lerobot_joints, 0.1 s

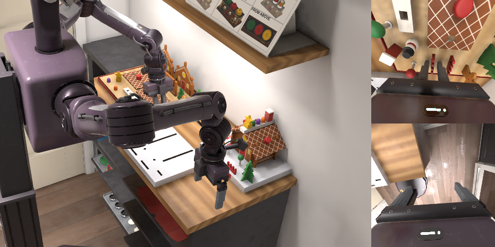R joints -1 120 -4 122 -68 22 126, 363 -400 192, 0 0 -100, 0 -100 0, 110. L joints 97 49 -120 95 -54 12 51, 504 215 34, 3 -26 -97, 100 9 1, 20. Torso joints 770. Base. Camera -205 -1249 1169, 40 70 -59, 89 -45 6
{"right_j1.pos": -1.2, "right_j2.pos": 120.4, "right_j3.pos": -4.0, "right_j4.pos": 122.4, "right_j5.pos": -68.3, "right_j6.pos": 22.5, "right_j7.pos": 126.0, "right_grip.pos": 100, "left_j1.pos": 97.4, "left_j2.pos": 49.3, "left_j3.pos": -119.8, "left_j4.pos": 94.7, "left_j5.pos": -53.6, "left_j6.pos": 12.0, "left_j7.pos": 51.2, "left_grip.pos": 19, "t1.pos": 770.1, "forward.pos": 0.0, "left.pos": 0.0, "turn_left.pos": 0.0}

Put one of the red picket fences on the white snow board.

{"right_j1.pos": -1.3, "right_j2.pos": 120.4, "right_j3.pos": -4.0, "right_j4.pos": 122.4, "right_j5.pos": -68.3, "right_j6.pos": 22.5, "right_j7.pos": 126.0, "right_grip.pos": 100, "left_j1.pos": 97.3, "left_j2.pos": 49.1, "left_j3.pos": -119.8, "left_j4.pos": 94.5, "left_j5.pos": -53.6, "left_j6.pos": 12.0, "left_j7.pos": 51.1, "left_grip.pos": 0, "t1.pos": 770.0, "forward.pos": 0.0, "left.pos": 0.0, "turn_left.pos": 0.0}
